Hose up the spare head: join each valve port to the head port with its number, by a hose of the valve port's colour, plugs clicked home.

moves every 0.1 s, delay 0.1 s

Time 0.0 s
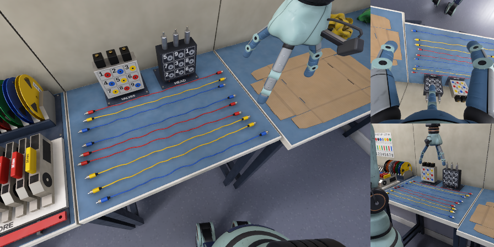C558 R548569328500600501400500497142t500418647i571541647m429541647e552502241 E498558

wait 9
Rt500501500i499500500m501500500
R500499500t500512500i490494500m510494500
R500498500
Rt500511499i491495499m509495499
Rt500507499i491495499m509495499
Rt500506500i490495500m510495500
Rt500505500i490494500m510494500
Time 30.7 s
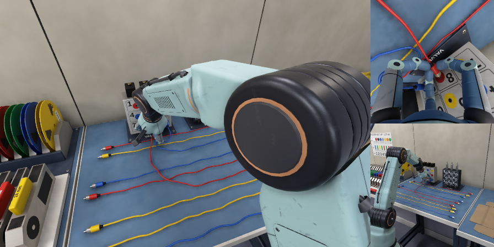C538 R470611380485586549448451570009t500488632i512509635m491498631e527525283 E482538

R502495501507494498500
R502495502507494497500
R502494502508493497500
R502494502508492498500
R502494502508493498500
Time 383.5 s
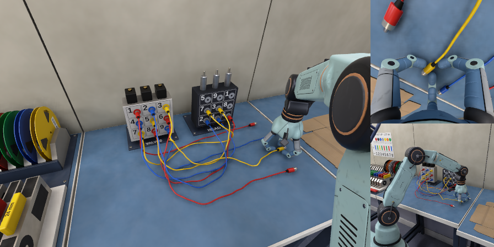C538 R586621366505600502451501587024t500481633i518510632m483510632e557525289 E482538

Rt500504500i496498500m504498500
Rt500499500i500500501m504497500
Rt500503497i495497497m505497497
Rt500513491i483490488m516490487
Rt500521485i475485477m524486476
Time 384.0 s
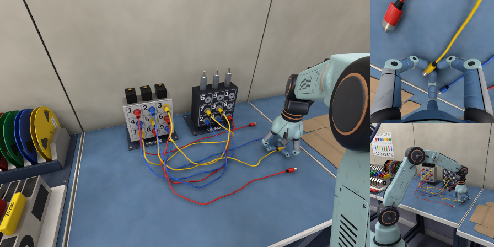C538 R586621366505600502451501587018t500483633i516509632m487508633e557525289 E482538

Rt500522483i476485475m524485474
Rt500521485i479486479m519485479
Rt500517489i483488485m513486486
Rt500516491i485489487m511487488
Rt500516490i484488486m512487487
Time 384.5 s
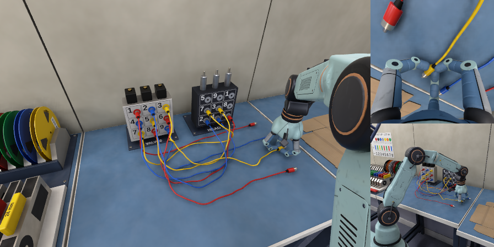C538 R586621366505600502451501587008t500486631i509508629m496509629e557525289 E482538

R500498500t500515491i485489488m511487489
R500489500500499500500t500513493i488491491m508489492
R498478500500498500500t500511494i490492493m506490493
R491470501502493499500t500511494i491492494m504491494
R482465502504487498500t500510495i492493495m503492495
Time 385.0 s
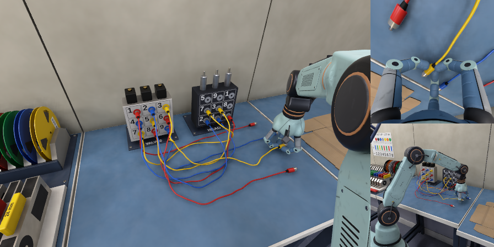C538 R585617366505600502450501586009t500485632i509508630m496509630e556524288 E482538

R473464502505480498500t500509495i493494495m503492496
R468464503506476497500i494494495m503492496
R466464504507474497500
R466466503507474497500t500510494i493493495m504492495
R467470503507474497500t500511494i492493494m505492494
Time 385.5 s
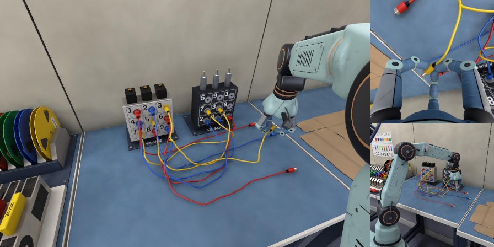C538 R571597368507599515421497561009t500485633i509508631m495508631e550517276 E482538

R467474504507475497500
R467479504506475497500
R466483504507474497500
R467489504507474497500
R467493503507474497500
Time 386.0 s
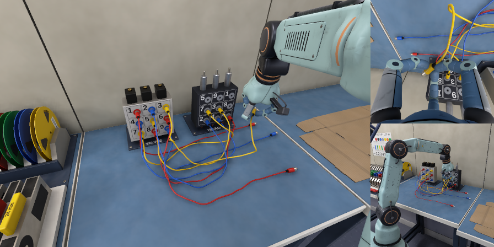C538 R552583371503595530401498516009t500485633i509508631m495509631e546513266 E482538

R467497503507474497500
R467500504507475497500
R467503506507475497500
R468506508506476498500
R474510514504482498500
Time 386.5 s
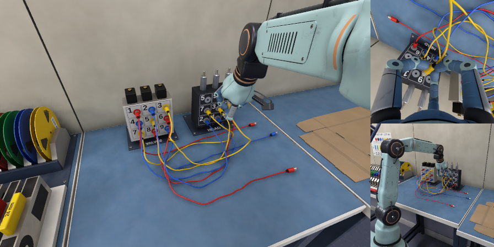C538 R531582374491590542407507463009t500485633i509508631m495509631e545513263 E482538

R482513518503490499500
R489512517501495500500t500509495i494494496m503492496
R494509512t500508495i496495496m502493497
R498505508
R499503503
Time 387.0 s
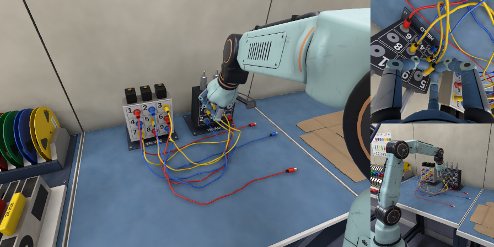C538 R524588382486589542414510450009t500485634i509508631m495509631e544515271 E482538

R500501501
R500500500501500500500
hold
hold
hold
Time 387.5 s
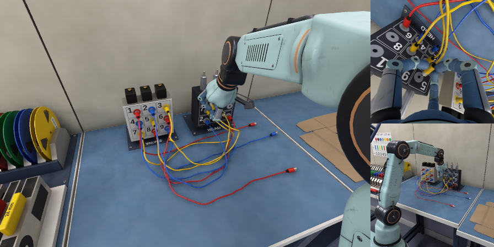C538 R523588383486589543414510451009t500485634i509508631m495509631e544515271 E482538

R499499505501497499500
R498499510502494498500
R498500510502496498500
R498500507501498499500
R498500505
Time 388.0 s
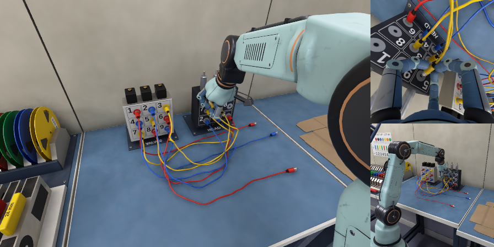C538 R523588386486588544417514446009t500485634i509508631m495509631e543517274 E482538

R498499505
R498498504502501501500t500509495i494494496m503493496
R498496503504502502500t500510494i492493494m503492495
R498494502505503503500t500511494i491493494m504491495
R498494502505503504500
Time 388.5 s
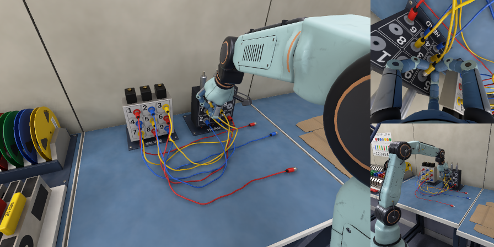C538 R522588387485587547416514447010t500485633i511508631m496509630e543516273 E482538

R498494502505503504500
R497494502506503504500
R497494502507503505500
R498494502507503505500
R498494502507504505500
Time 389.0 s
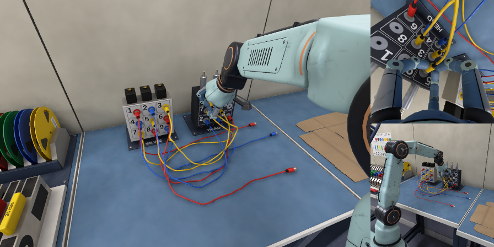C538 R522586387481581556412512453010t500485634i510508631m496509631e544514268 E482538

R498495502507504504500
R498495502505502503500
hold
hold
hold
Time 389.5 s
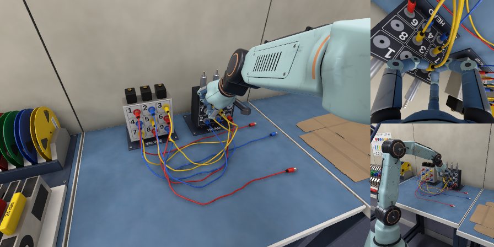C538 R521584387479575563410510458009t500484635i510508630m496509631e544513264 E482538

R498498503t500517488i485489489m511487487
Rt500524480i478485479m518483476
R497498502t500526478i476484476m520482473
Rt500526477i476484475
R497499502
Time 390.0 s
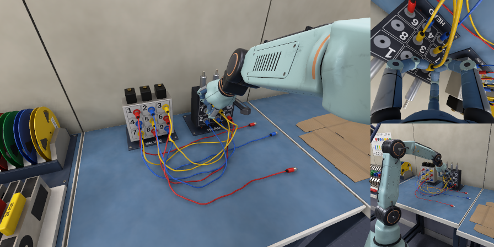C538 R521584387479575563410510459008t500484635i509507630m497508630e544513264 E482538

Rm519482475
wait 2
R497500502502499500500
R496501502503499500500
R495500505
R494500508
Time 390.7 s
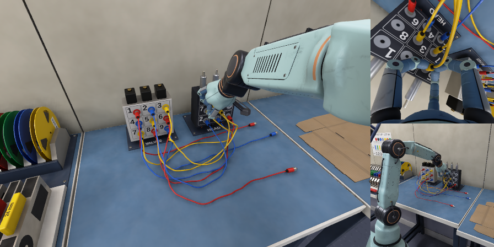C538 R521584387479573565410511459008t500484635i509507630m497508630e544513264 E482538

R493500511
R492499513
R493500511
R493499512
hold
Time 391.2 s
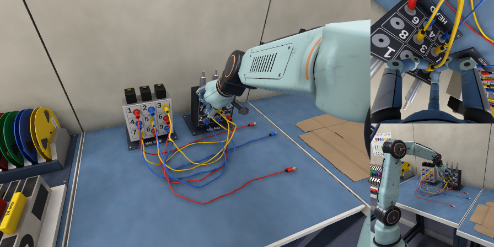C538 R520585389479573565409510459008t500484634i510507630m498508630e544514267 E482538

hold
hold
R495499506
R496499501
R497499499501499500500
R497499498
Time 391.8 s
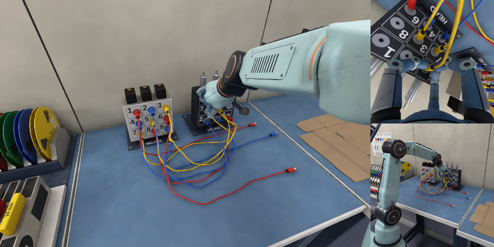C538 R521584388479573565409511459008t500484635i510506630m498508630e544513264 E482538

hold
hold
Rt500521484i480488483m516487481
Rt500508495i492495495m506494494
Rt500499500i501500500m499500500
R498499499t500497500i502501500m497502500
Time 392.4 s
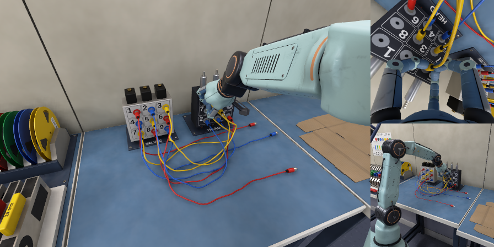C538 R521584387479573565409511459008t500484635i509506630m498508631e544513264 E482538

Rt500496499i504502500m496503500
Rt500494497i510505501m488505501
Rt500495497i509505502m488502502
Rt500499498i505502502m489501502
Rt500502499
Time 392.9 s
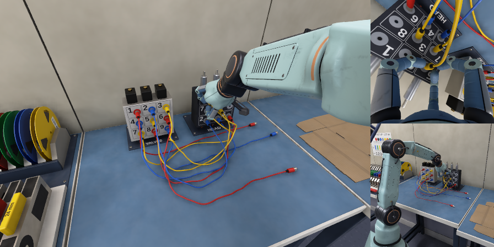C538 R520584387479573565410511458026t500476633i518511632m488511631e545513264 E482538

Rm493500502
Rm493500501
Rm492499502
Rm491499502
R500499500m491499502
R501497498499501500500m490499503
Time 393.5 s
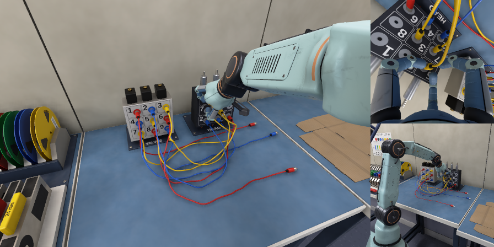C538 R520584387478573565410511458026t500478632i518510632m484511631e545513263 E482538

R503492492497501499500
R507488485495501499500
R515488477492506500500m501501500
R522489473490513501500m505501499
R526496475489520503500
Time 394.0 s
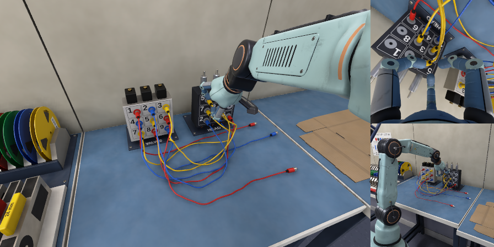C538 R527579377484579559406506466029t500478632i518510632m478511634e546511255 E482538

R529502478489524504500
R532504479489525505500
R532505479490525505500
R532507479490526505500
R532510479490526505500
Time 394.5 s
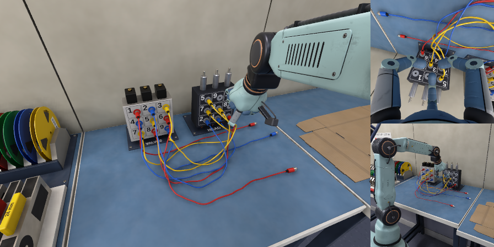C538 R542581366499588548400495507027t500478632i518510632m481511633e546510251 E482538

R532514479489526504500
R532517479489526504500
R531519480490525505500
R531522479490525505500
R532526479490525505500
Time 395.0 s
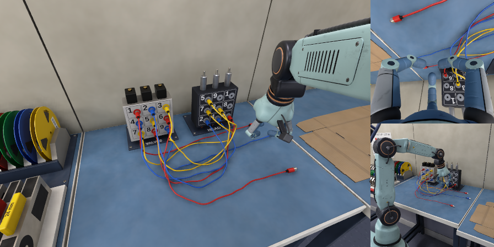C538 R562591352508596526419491559027t500478632i518510632m481511633e545510252 E482538

R532528480490525504500
R532528480490525504500
R530529481490524505500
R525530484492520504500
R519530488494515502500
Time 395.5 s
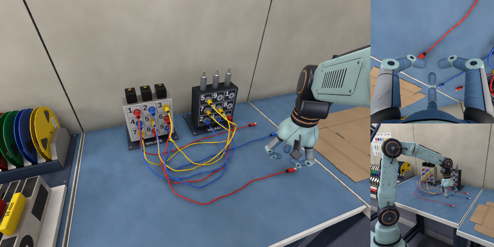C538 R577606342506600506451498587027t500478632i518510632m481511633e546512260 E482538

R510525493496508501500
R503519498
R500511500
hold
hold
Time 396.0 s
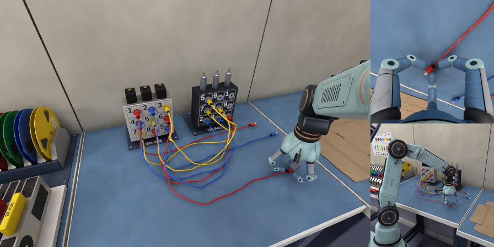C538 R581616339505600501461501592027t500478632i518510632m481511633e549514267 E482538

hold
hold
R505503506
R509506512500499500500
R508508510
R504509506
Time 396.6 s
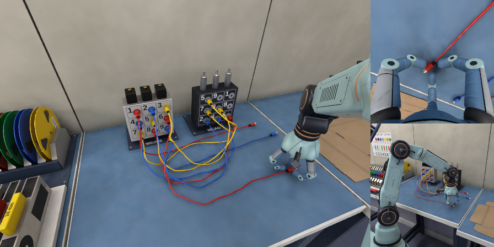C538 R584618342505600501460501591027t500478632i518510632m481511633e551515271 E482538

R502508502
R501507501
R500505500
hold
Rm501500500
Ri501501501
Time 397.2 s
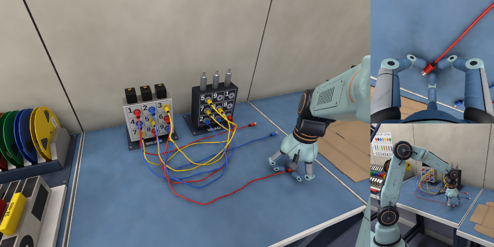C538 R584621343505600501460501591027t500478632i518510632m481511633e552516273 E482538

Rt500504500i497499501m505498500
Rt500505500
Rm504498500
Rt500504500i496498501m504497500
Rt500501500m504497500
Rt500498500m500499500
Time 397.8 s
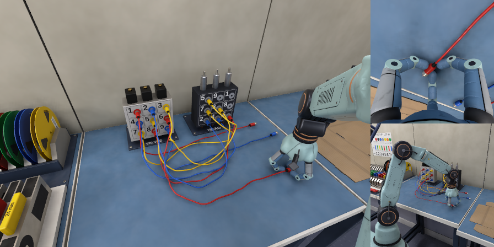C538 R584621343505600501460501591019t500483633i516509632m486509633e552516273 E482538

Rt500504497i495497497m506496496
Rt500514491i484491488m517490486
Rt500521485i476486477m525485475
Rt500522483i477486476m525484473
Rt500521486i480487481m519485480
